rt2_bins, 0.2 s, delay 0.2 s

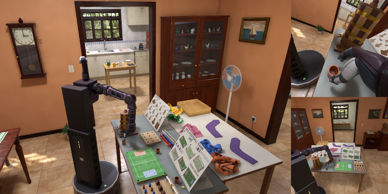R 18 -405 66, -16 29 -94, 87 50 0, 56, tips 12 5 105, 19 73 106, 5 73 105, -8 34 56, -17 33 50. Base. Camera -1286 -1267 1127, 83 40 -38, 43 -90 -2

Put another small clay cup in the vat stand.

0 128 128 127 128 128 128 78 128 128 128 128 128 128 128 128 128 128 128 128 128 128 128 128 128 128
